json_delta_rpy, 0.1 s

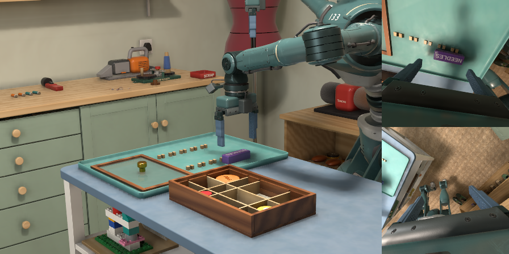R 356 -217 321, 0 0 -100, 0 -100 0, 110. L 413 275 75, 0 0 -100, -73 -68 0, 108. Base. Camera 412 1850 495, 8 -97 -24, -100 -7 -3

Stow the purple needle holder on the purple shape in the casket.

{"left": {"position": {"x": 0.6, "y": -4.0, "z": -2.0}}}
